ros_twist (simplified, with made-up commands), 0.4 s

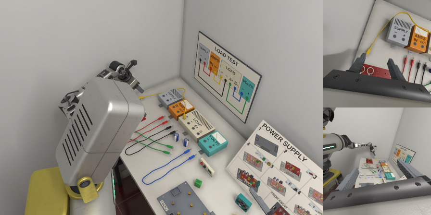R 423 -140 1271, -17 98 -7, 90 18 40, 110. L 270 702 979, 46 20 -86, 44 -90 3, 62. Base. Camera 173 -401 1961, 14 68 -72, 98 -20 0

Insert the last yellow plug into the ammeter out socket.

right_twist: {linear: {x: 0.000, y: 0.000, z: 0.000}, angular: {x: 0.00, y: 0.00, z: 0.00}}
right_gripper: {position: 0.110}
left_twist: {linear: {x: 0.010, y: 0.036, z: -0.148}, angular: {x: -0.02, y: 0.17, z: 0.18}}
left_gripper: {position: 0.062}
cmd_vel: {linear: {x: 0.000, y: 0.000}, angular: {z: 0.000}}
